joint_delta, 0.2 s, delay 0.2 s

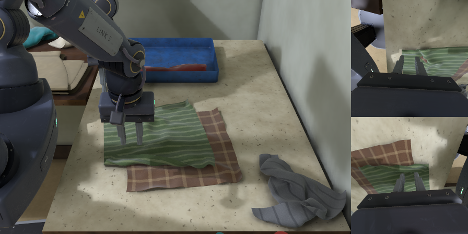R joints -8 33 15 120 -35 38 -34, 371 -70 88, 2 12 -99, -100 9 0, 26. L joints -5 20 -8 132 -6 28 -86, 319 167 79, -1 -25 -97, 100 1 -2, 30. Torso joints 488. Base. Camera 398 -712 611, 9 80 -59, 99 -11 0

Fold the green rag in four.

R454486487584479433577500 L556507523507538484443500
